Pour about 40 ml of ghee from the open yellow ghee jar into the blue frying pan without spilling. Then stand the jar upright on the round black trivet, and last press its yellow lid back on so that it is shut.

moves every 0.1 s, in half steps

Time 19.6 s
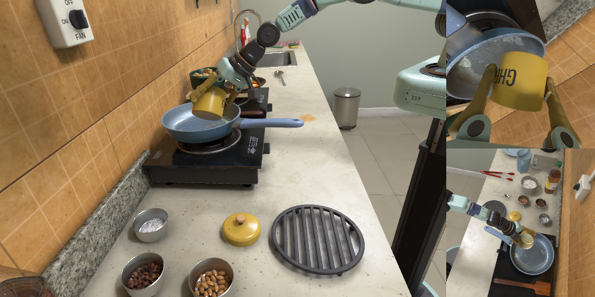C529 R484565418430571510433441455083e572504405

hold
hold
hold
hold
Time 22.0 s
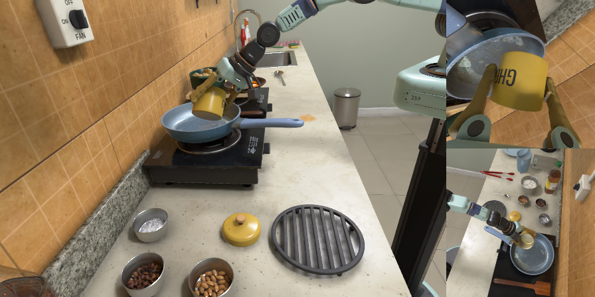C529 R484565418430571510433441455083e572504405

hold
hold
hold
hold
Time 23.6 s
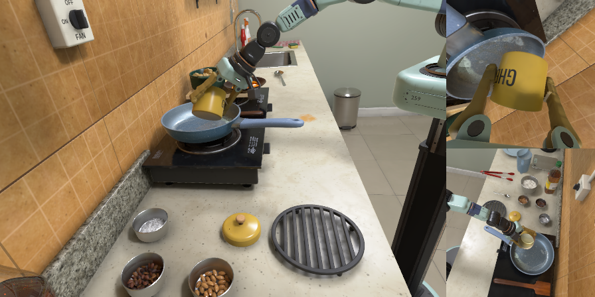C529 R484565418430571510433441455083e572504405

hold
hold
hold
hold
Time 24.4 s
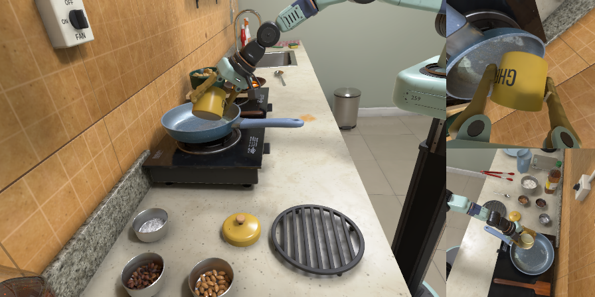C529 R484565418430571510433441455083e572504405

hold
hold
hold
hold
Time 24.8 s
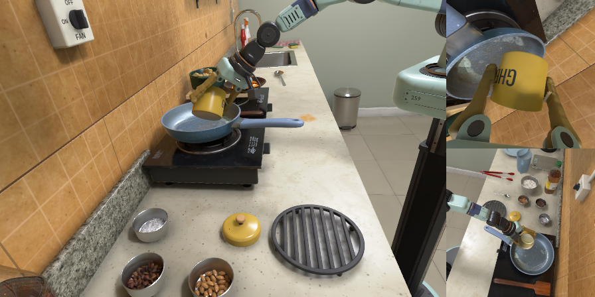C529 R484565418430571510433441455083e572504405

hold
hold
hold
hold
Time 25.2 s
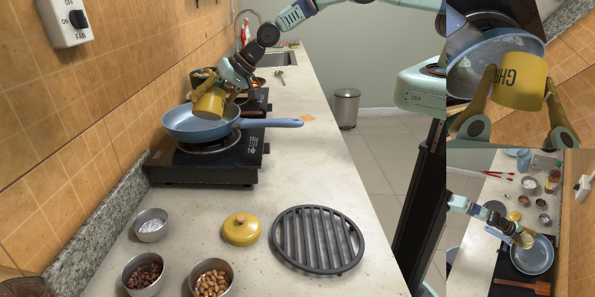C529 R484565418430571510433441455083e572504405

hold
hold
hold
hold
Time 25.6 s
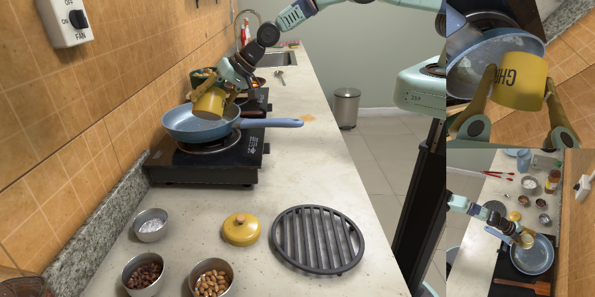C529 R484565418430571510433441455083e572504405

hold
hold
hold
hold
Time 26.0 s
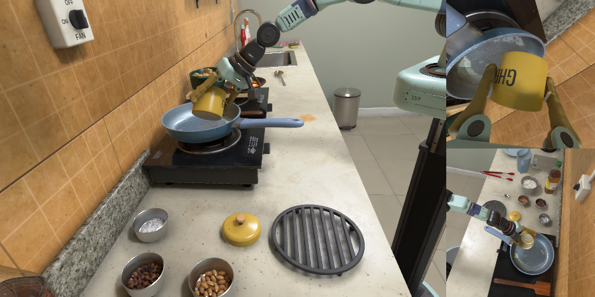C529 R484565418430571510433441455083e572504405

hold
hold
hold
hold
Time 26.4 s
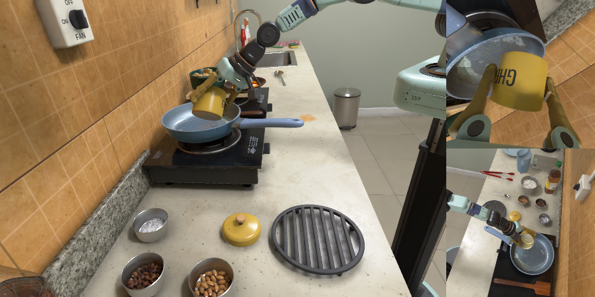C529 R484565418430571510433441455083e572504405

hold
hold
hold
hold
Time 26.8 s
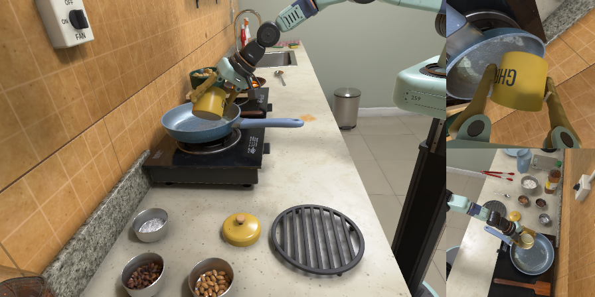C529 R484565418430571510433441455083e572504405

hold
hold
hold
hold
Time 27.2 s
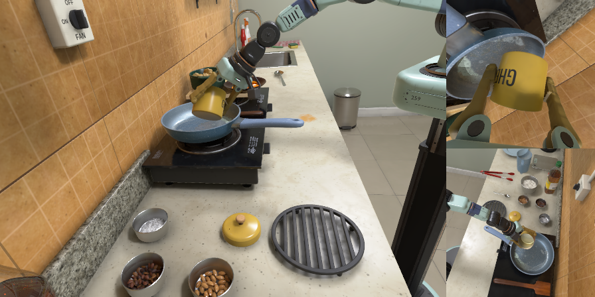C529 R484565418430571510433441455083e572504405

hold
hold
hold
hold
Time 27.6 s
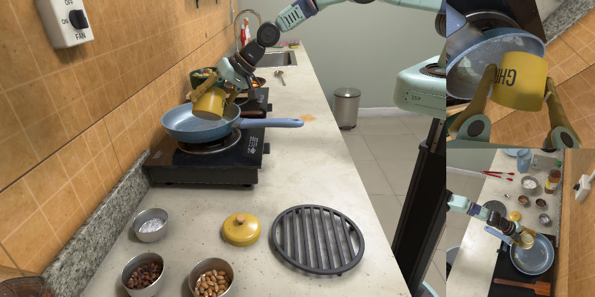C529 R484565418430571510433441455083e572504405

hold
hold
hold
hold
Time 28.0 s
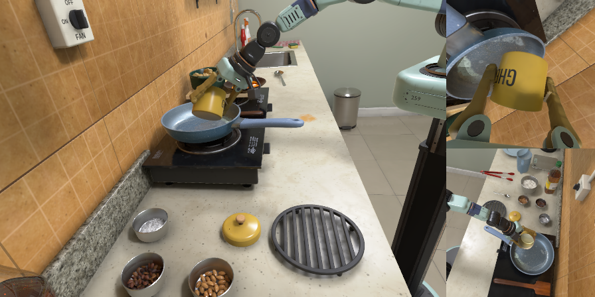C529 R484565418430571510433441455083e572504405

hold
hold
hold
hold
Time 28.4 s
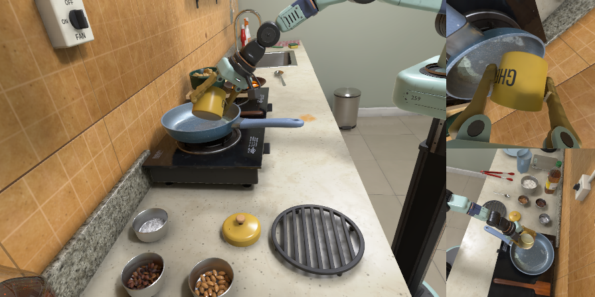C529 R484565418430571510433441455083e572504405

hold
hold
hold
hold
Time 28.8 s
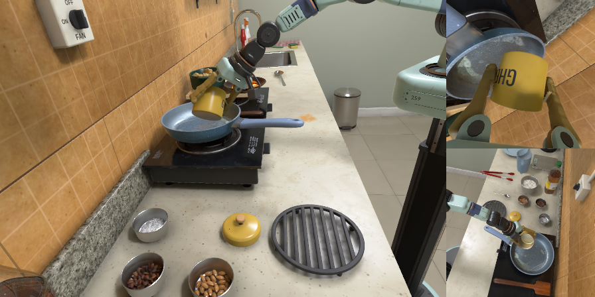C529 R484565418430571510433441455083e572504405

hold
hold
hold
hold
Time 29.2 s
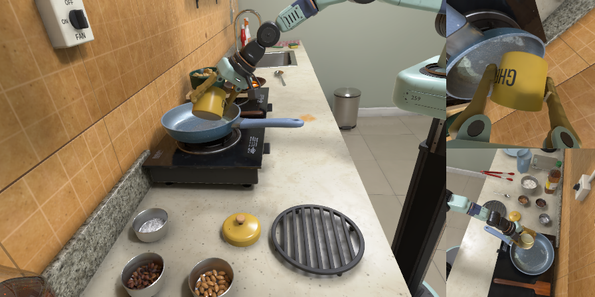C529 R484565418430571510433441455083e572504405

hold
hold
hold
hold
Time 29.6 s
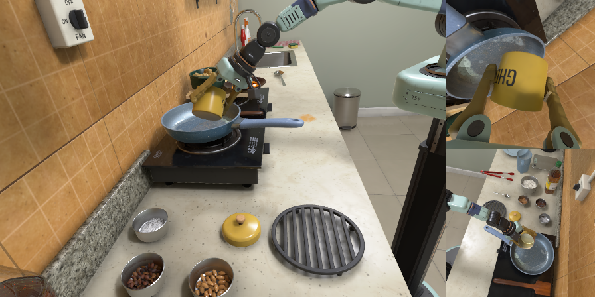C529 R484565418430571510433441455083e572504405

hold
hold
hold
hold
